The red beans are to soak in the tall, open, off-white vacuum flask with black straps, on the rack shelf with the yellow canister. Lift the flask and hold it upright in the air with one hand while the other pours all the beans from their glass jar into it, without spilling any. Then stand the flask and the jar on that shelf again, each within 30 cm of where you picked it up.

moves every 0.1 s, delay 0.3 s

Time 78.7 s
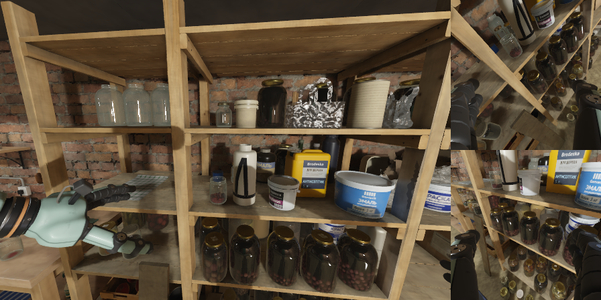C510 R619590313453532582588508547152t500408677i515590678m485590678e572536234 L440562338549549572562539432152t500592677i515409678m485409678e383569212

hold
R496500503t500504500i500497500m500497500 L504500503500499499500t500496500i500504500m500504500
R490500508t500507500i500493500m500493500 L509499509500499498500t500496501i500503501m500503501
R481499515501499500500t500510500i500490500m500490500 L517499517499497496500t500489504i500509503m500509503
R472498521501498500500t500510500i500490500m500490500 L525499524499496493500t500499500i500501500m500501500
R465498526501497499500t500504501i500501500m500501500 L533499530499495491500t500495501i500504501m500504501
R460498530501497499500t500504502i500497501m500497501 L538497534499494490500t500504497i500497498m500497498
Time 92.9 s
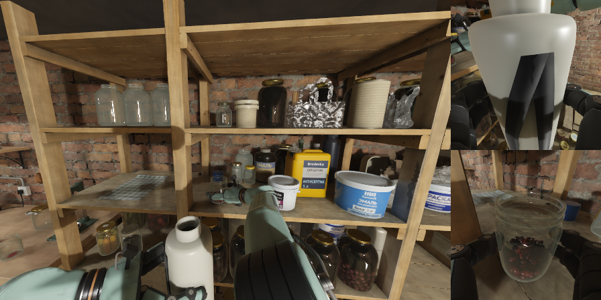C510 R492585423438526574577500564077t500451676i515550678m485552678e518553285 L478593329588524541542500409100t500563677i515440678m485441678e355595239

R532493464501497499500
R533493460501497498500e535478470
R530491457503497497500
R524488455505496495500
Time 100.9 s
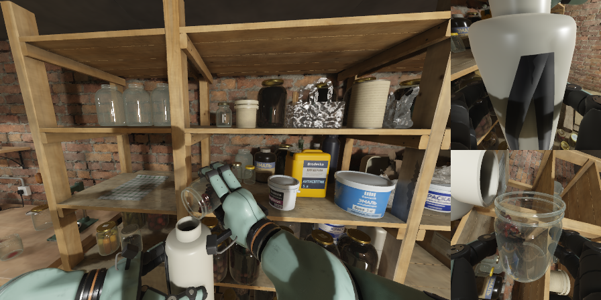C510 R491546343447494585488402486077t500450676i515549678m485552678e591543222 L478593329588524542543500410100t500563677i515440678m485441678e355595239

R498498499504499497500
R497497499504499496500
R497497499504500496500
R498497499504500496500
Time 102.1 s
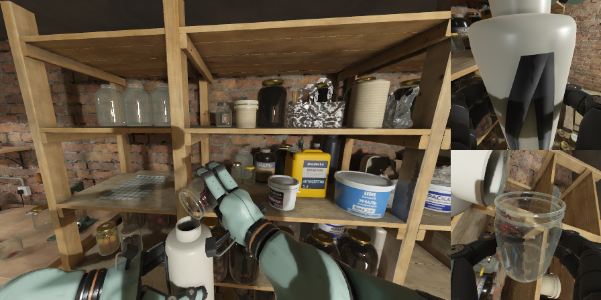C510 R488543342445487582473409468077t500450676i515549678m485552677e591543224 L478593329588524542543500410100t500563677i515440678m485441678e355595239

R493490491517500486500
R497496496506500495500
R506507506487500511500
R501501501498500502500
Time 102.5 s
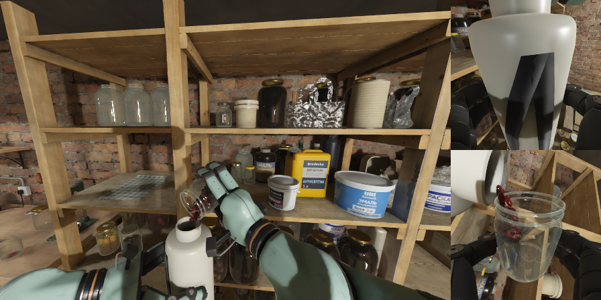C510 R489544342445489583476407472077t500450676i515549678m485552677e592543224 L478592329588524542543500410100t500563677i515440678m485441678e355595239

R493491491517500486500
R497496496505500496500
R506507506486500512500
R502501502497500502500
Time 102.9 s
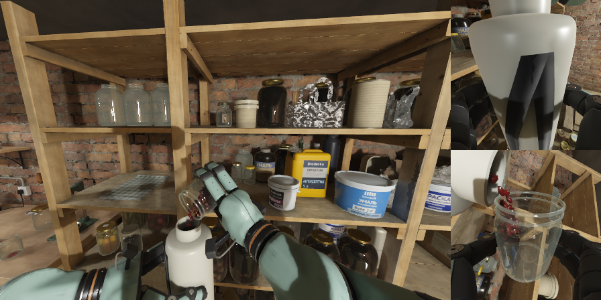C510 R488544342445488583474409469077t500450676i515549678m485552677e591543224 L478592329588524542543500410100t500563677i515440678m485441678e355595239

R493491491517500486500
R497497496505500496500
R506507507486500512500
R503500502497500502500
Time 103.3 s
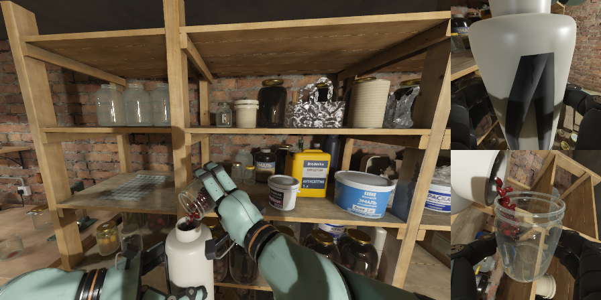C510 R488544341445487582472410467077t500450676i515549678m485552677e591543224 L478592329588524542543500410100t500563677i515440678m485441678e355595239

R493491491516500486500
R497497495505500496500
R506507507486500512500
R503500502498500502500
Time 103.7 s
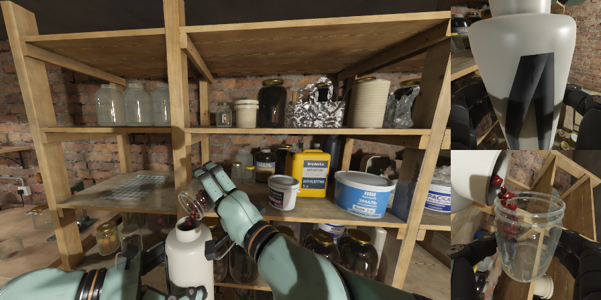C510 R488543341445487582471411466077t500450676i515549678m485552677e591543224 L478592329588524542543500410100t500563677i515440678m485441678e355595239

R493491491517500486500
R496497495505500496500
R506506507485500512500
R503501502497500502500
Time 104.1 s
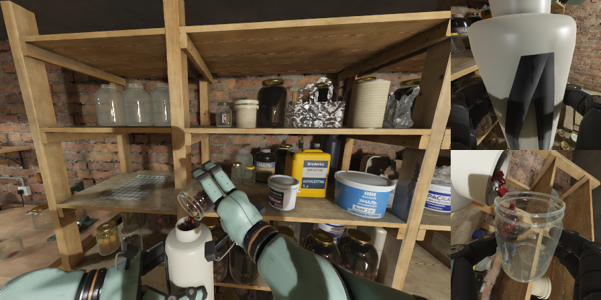C510 R488543341444486582469412464077t500450676i515549678m485552677e591543224 L478592329588524542543500410100t500563677i515440678m485441678e355595239

R494492491517500486500
R497497496505500496500
R505505507486500512500
R502501502497500502500
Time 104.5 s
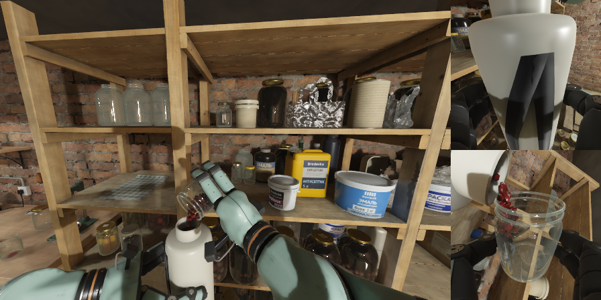C510 R487543340444485582468413462077t500450676i515549678m485552677e591543224 L478592329588524542543500410100t500563677i515440678m485441678e355595239

R493492490517500486500
R495496493509500493500
R504504504491500508500
R505503506491500507500
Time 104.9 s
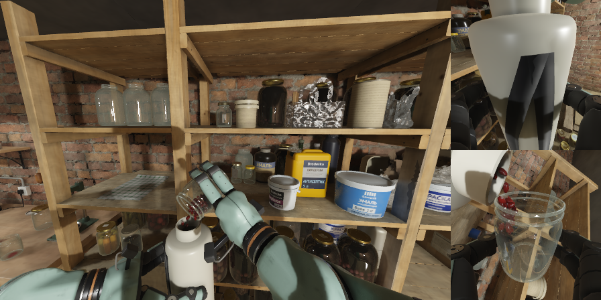C510 R486542339443483581463418457077t500450676i515549678m485552677e591543224 L478592329588524542543500410100t500563677i515440678m485441678e355595239

R500498499501499499500
R497497496505500496500
hold
R500500500500500500500
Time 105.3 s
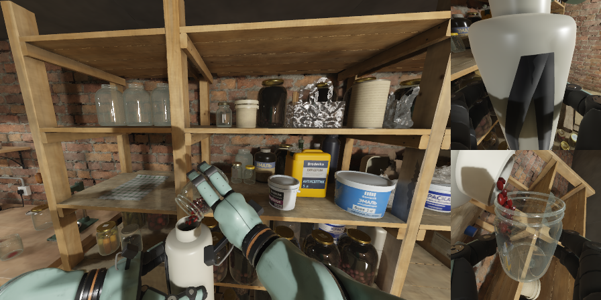C510 R487543340444485582468413462077t500450676i515549678m485552677e591543224 L478592329588524542543500410100t500563677i515440678m485441678e355595239

hold
hold
hold
hold
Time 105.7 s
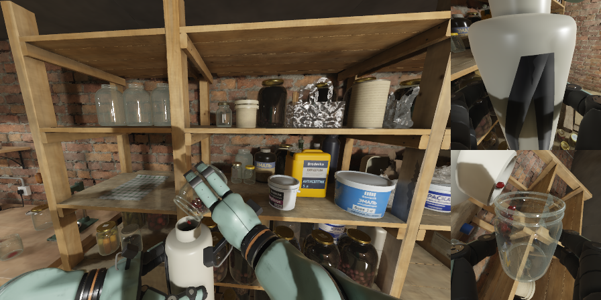C510 R487543340444484581466415460077t500450676i515549678m485552677e591542224 L478592329588524542543500410100t500563677i515440678m485441678e355595239

R501499500
hold
hold
hold
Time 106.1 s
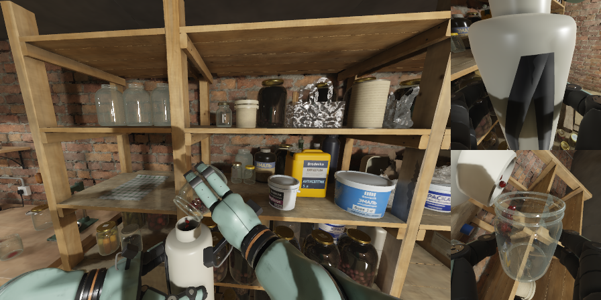C510 R487543340444484581466415460077t500450676i515549678m485552677e591542224 L478592329588524542543500410100t500563677i515440678m485441678e355595239

hold
hold
hold
hold
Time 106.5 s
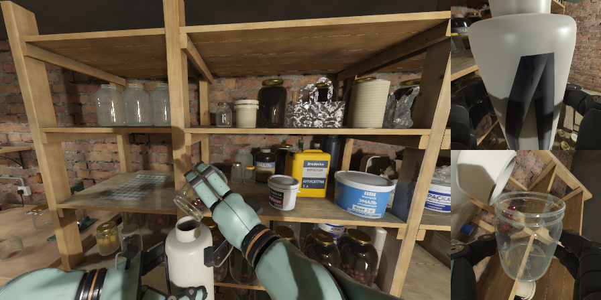C510 R487543340444484581466415460077t500450676i515549678m485552677e591543224 L478592329588524542543500410100t500563677i515440678m485441678e355595239

R502500501497500503500
R502500502496500503500
R497496496507500494500e502500503
R493493490516500486500
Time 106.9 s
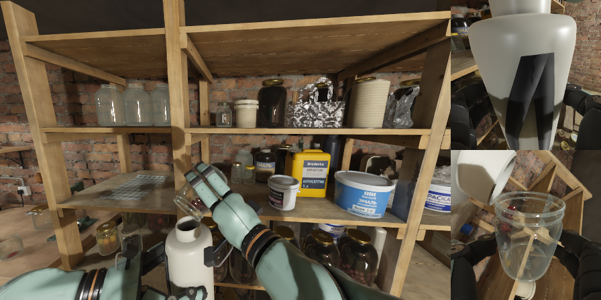C510 R487543340444484581467415460077t500450676i515549678m485552677e591543224 L478592329588524542543500410100t500563677i515440678m485441678e355595239

R499499498502500499500
R508506509484500514500
R502501502497500503500
R492493490517500486500
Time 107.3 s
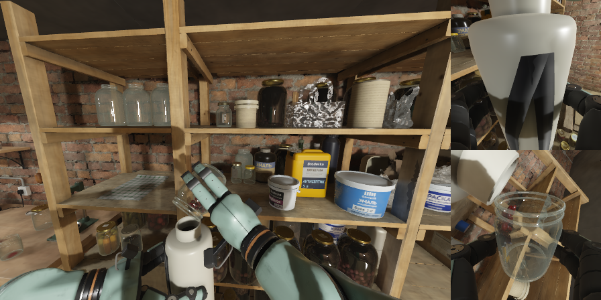C510 R485541338442481579460422452077t500450676i515549678m485552677e592543224 L478592329588524542543500410100t500563677i515440678m485441678e355595239

R497497495505500495500
R507505507486500511500
R502501502497500502500
R492494490517500486500
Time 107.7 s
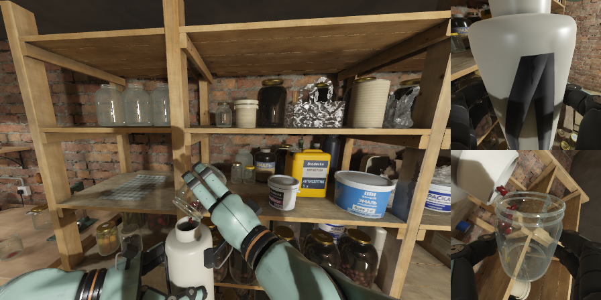C510 R485542338442480579459423451077t500450676i515549678m485552677e591543224 L478592329588524542543500410100t500563677i515440678m485441678e355595239

R496497495506500496500
R507504508486500512500
R503500503497500502500
R493494490517500486500
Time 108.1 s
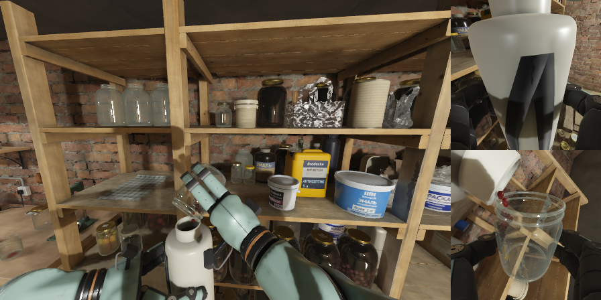C510 R485542338442481579459423451077t500450676i515549678m485552677e591543225 L478592329588524542543500410100t500563677i515440678m485441678e355595239

R496498494506500495500
R505504507486500511500
R501500501498500502500
R492494489518500485500
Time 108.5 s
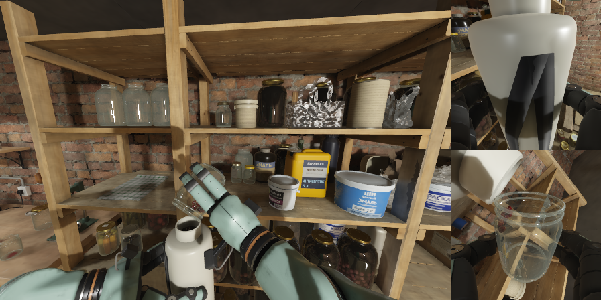C510 R485541337441479578456427448077t500450676i515549678m485552677e591543224 L478592329588524542543500410100t500563677i515440678m485441678e355595239

R496497494508500494500
R506503506488500510500
R501500501499500501500
R491494488518500485500
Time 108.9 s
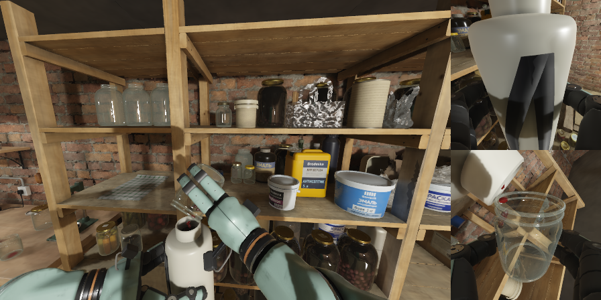C510 R484541337441478578454430445077t500450676i515549678m485552677e591542224 L478592329588524542543500410100t500563677i515440678m485441678e355595239

R496498494507500494500
R507502507488500510500
R502500502499500501500e503500504
R490496488519500485500
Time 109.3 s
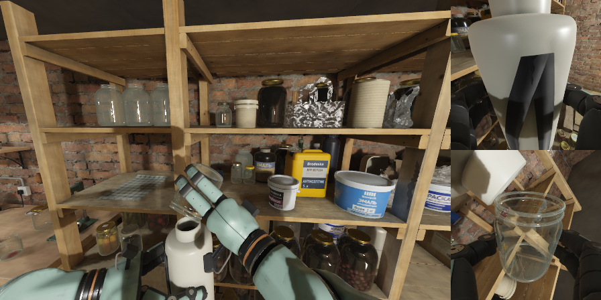C510 R484541336440478577453432444077t500450676i515549678m485552677e591542224 L478592329588524542543500410100t500563677i515440678m485441678e355595239

R493498492511500491500
R503500504492500506500
R505500504493500506500
R499499497503500498500
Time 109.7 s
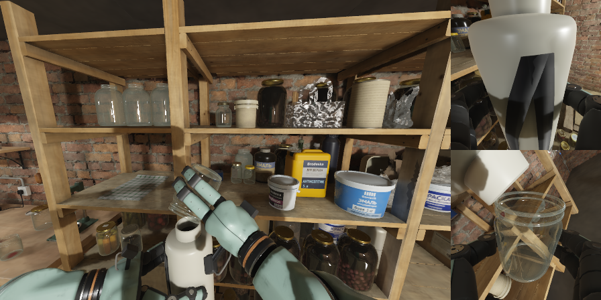C510 R482541335439476576449439439077t500450676i515549678m485552677e592542225 L478593329588524542543500410100t500563677i515440678m485441678e355595239

R497499495506500495500
R498499498
hold
hold
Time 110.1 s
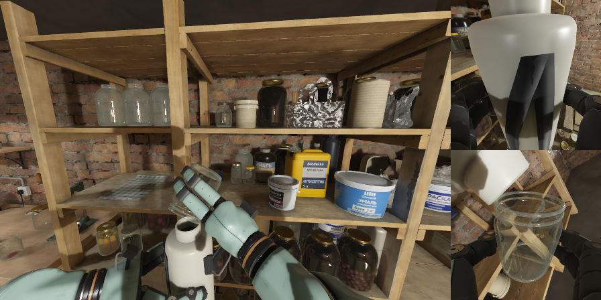C510 R483541335440476576450437441077t500450676i515549678m485552677e591542225 L478593329588524542543500410100t500563677i515440678m485441678e355595239

hold
hold
hold
hold
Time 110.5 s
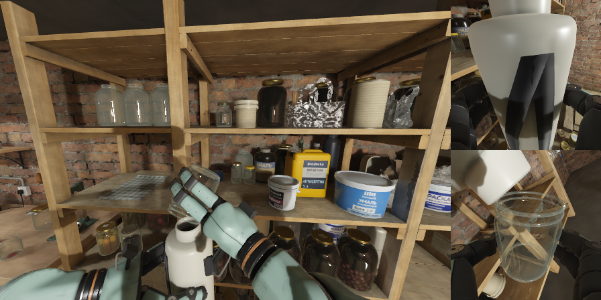C510 R483541335440476576450437441077t500450676i515549678m485552677e591542225 L478593329588524542543500410100t500563677i515440678m485441678e355595239

hold
R502499501498500502500
R504498504495500504500
R506496506492500506500
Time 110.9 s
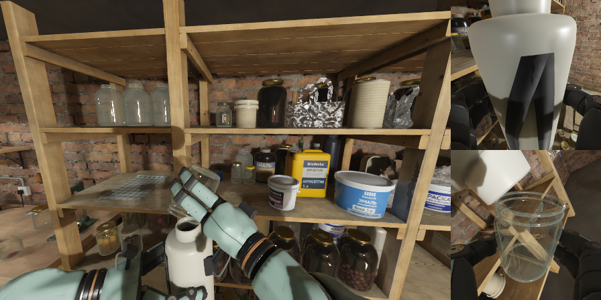C510 R483541335440476576450437441077t500450676i515549678m485552677e591542225 L478593329588524542543500410100t500563677i515440678m485441678e355595239

R507495508490500509500
R509494510488500511500
R510495512486500511500
R511495513486500511500
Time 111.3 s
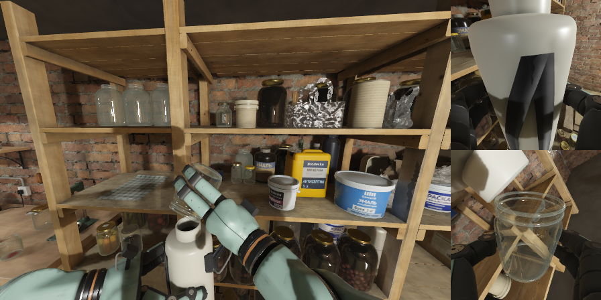C510 R485540338442479578456427448077t500450676i515549678m485552677e592543225 L478593329588524542543500410100t500563677i515440678m485441678e355595239

R512497513486500512500
R512499513486500512500
R511501513485500512500
R511502512485500512500
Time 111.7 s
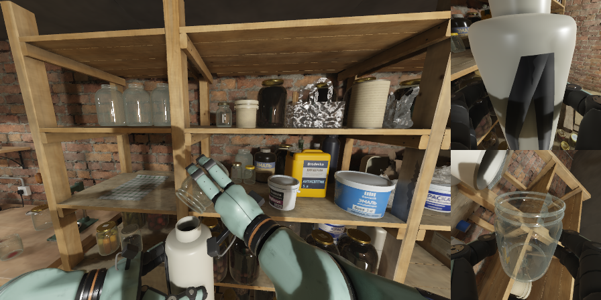C510 R489538343444485582468413462077t500450676i515549678m485552677e592543224 L478593329588524542543500410100t500563677i515440678m485441678e355595239

R511502512486500512500
R512502513486500512500
R512502514486500512500
R511503514486500511500
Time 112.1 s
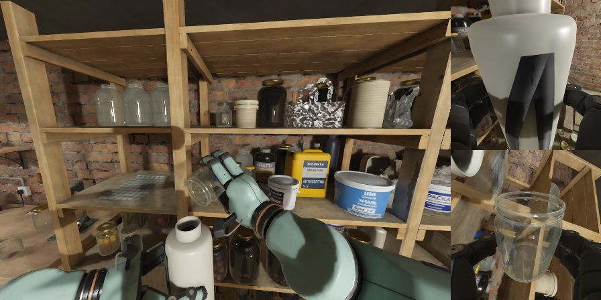C510 R494539349446494584487402485077t500450676i515549678m485552677e591543224 L478593329588524542543500410100t500563677i515440678m485441678e355595239

R510505513486500511500
R509507514486500512500
R509508515486500512500
R509512516486500512500
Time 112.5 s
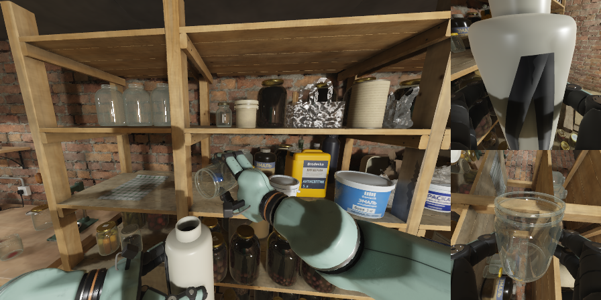C510 R498541354446501584503400503077t500450676i515549678m485552677e589542225 L478593329588524542543500410100t500563677i515440678m485441678e355595239

R508514516486501512500
R506516516486501512500
R506517517486500512500
R505518517486500513500
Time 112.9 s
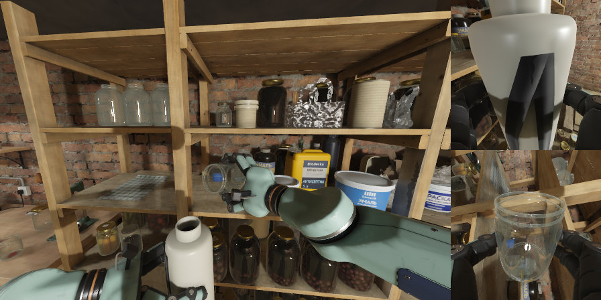C510 R502546362445510583523406526077t500450676i515549678m485552677e587540228 L478593329588524542543500410100t500563677i515440678m485441678e355595239

R506518518486500513500
R506517517487500512500
R506518517487500512500
R506518518486501513500
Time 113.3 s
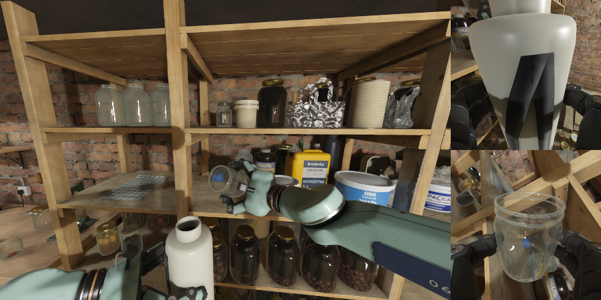C510 R504553368444516581537417542077t500450676i515549678m485552677e587540235 L478593329588524542543500410100t500563677i515440678m485441678e355595239

R505518519486501513500
R504518520487501513500
R503518521487501513500
R502517523487501513500
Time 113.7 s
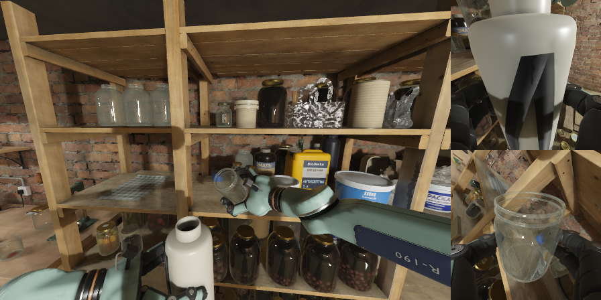C510 R507562377440522577553439558077t500450676i515549678m485552677e588540244 L478593329588524542543500410100t500563677i515440678m485441678e355595239

R502517525487501513500
R500517527487501513500
R498516529487501513500
R494516534487502513500e503511542
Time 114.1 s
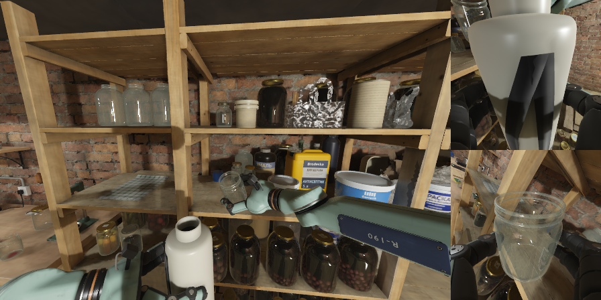C510 R508570387437524573564463567077t500450676i515549678m485552677e589541256 L478593329588524542543500410100t500563677i515440678m485441678e355595239

R490516539487503512500
R484515543489504509500
R477513543492504507500
R473509539495505503500
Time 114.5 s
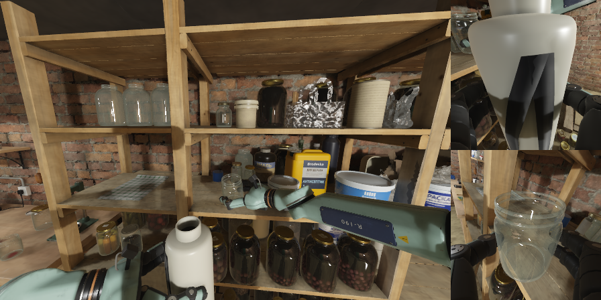C510 R506577399434526570570486571077t500450676i515549678m485552677e590545274 L478593329588524542543500410100t500563677i515440678m485441678e355595239

R473506534497505500500
R477503524499504499500
R484504517500503499500
R492506510500502499500
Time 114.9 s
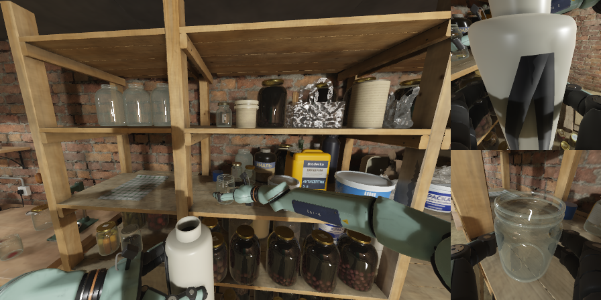C510 R496583417436529571574500567077t500450676i515549678m485552677e578549290 L478593329588524542543500410100t500563677i515440678m485441678e355594239

R496508506
R498510502
R499510500
R500506499
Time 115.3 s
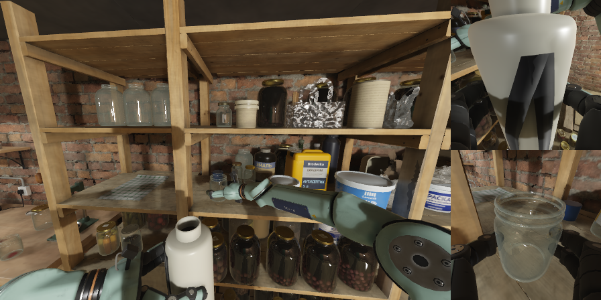C510 R490586425438531572576500565077t500450676i515549678m485552677e573551296 L478593329588524542543500410100t500563677i515440678m485441678e355595239

hold
hold
hold
Rt500512499i500491500m500490500
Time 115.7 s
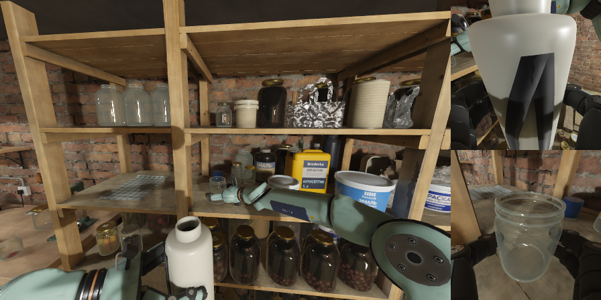C510 R490589425439531573577500564077t500450676i515549678m485552677e574552297 L478593329588524542543500410100t500563677i515440678m485441678e355595239

Rt500501500i500499500m500499500
Rt500499500i500501500m500501500
hold
R500501500t500499500i500501500m500501500
R500501500
Rt500495500i500505500m500505500
Rt500490500i500508500m500508500
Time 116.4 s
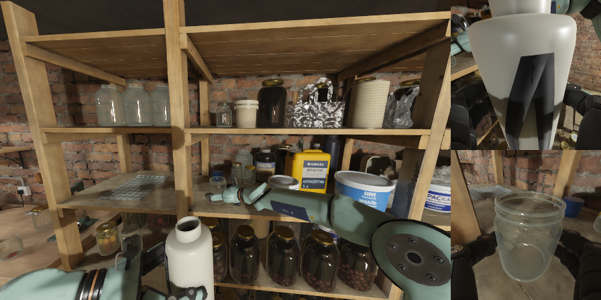C510 R490589425439531573576500565082t500448676i515551678m485554678e574552297 L478593329588524542543500410100t500563677i515440678m485441678e355595239

Rt500488500i500510500m500510500
Rt500489500i500511500m500510500
Rt500493500
Rm500503500
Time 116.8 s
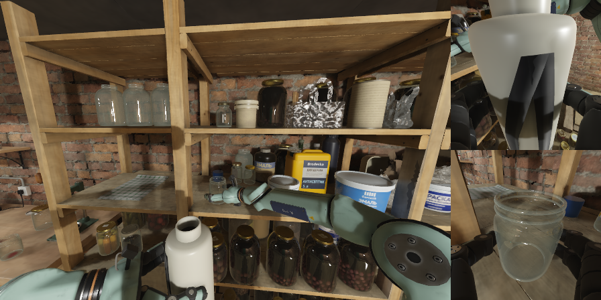C510 R490589425439531573576500565098t500439677i515558678m485561678e574552297 L478593329588524542543500410100t500563677i515440678m485441678e355595239

hold
hold
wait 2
R503500497
R508500491
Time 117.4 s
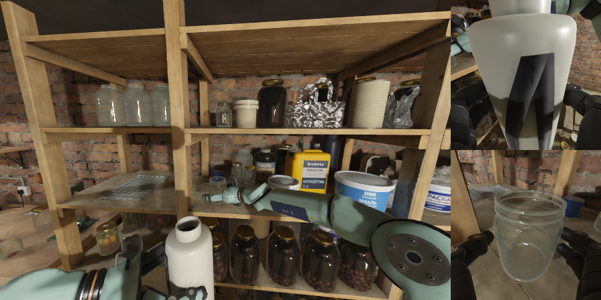C510 R490589425439531573576500565111t500432677i515566678m485567678e574552297 L478593329588524542543500410100t500563677i515440678m485441678e355595239

R515499482
R523499473
R529499466
R533499461499500499500
R534498458497500498500 L502496502500499500500
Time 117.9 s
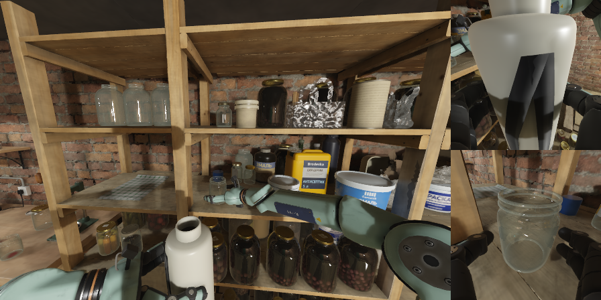C510 R496589418439531573577500564111t500432677i515566678m485567678e582551291 L478593329588524542543500410100t500563677i515440678m485441678e355595239

R534496457496499497500 L505491506500497500500
R535496457495499496500 L510485513500494500500
R536496458495499496500 L516479521499491500500
R537495458494499496500 L520473527500488501500e533449500
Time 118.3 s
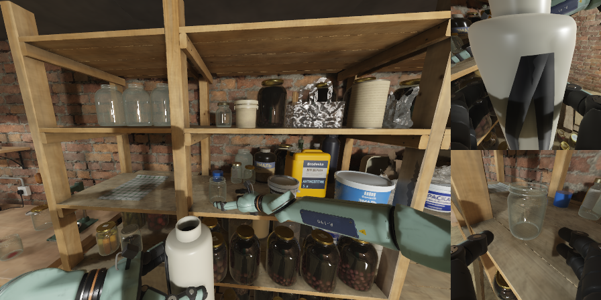C510 R508588403440533573577500564111t500432677i515566678m485567678e590545273 L479592330587524542543500410100t500563677i515440678m485441678e356592240

R537494459494499495500 L522469531500485500500e541445499
R535495462494499495500 L523469530500485500500e544448499
R530497468495500496500 L521472526501488500500e544456498
R527499473495500497500 L518475524501489500500e543463495
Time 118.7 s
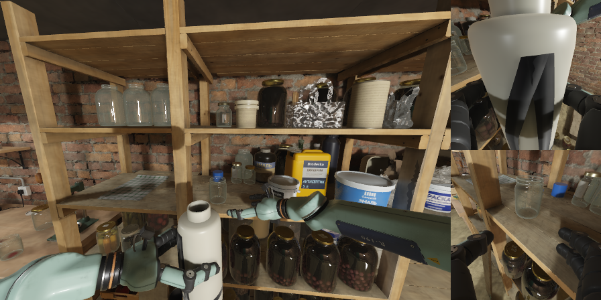C510 R523586385441541569576500565111t500432677i515566678m485567678e590541251 L485583340580525554556500417100t500563677i515440678m485441678e369572240

R522499477496500497500 L514478521500490499500e539469495
R517499482497500497500 L512481516500492499500e533476496
R513499486498500498500 L511484513501494500500e529481496
R511500488498500499500 L510486513501494500500e528484497
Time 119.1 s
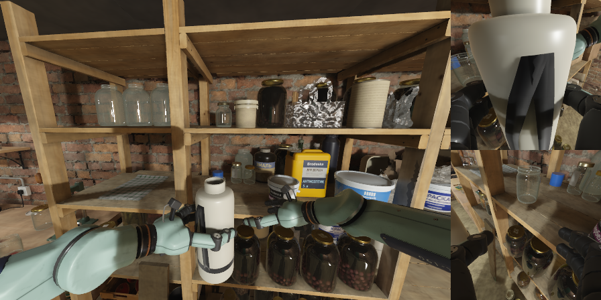C510 R535585372443548567576500565111t500432677i515566678m485567678e590540238 L494572351569525568570500428100t500563677i515440678m485441678e387555239

R511500489498500499500 L510485513501494500500e527485498
R510499490498500499500 L510486513500494500500e527486500
R508500492 L510486514500494500500e526487502
R506500494499500499500 L510488515500494500500e525488505
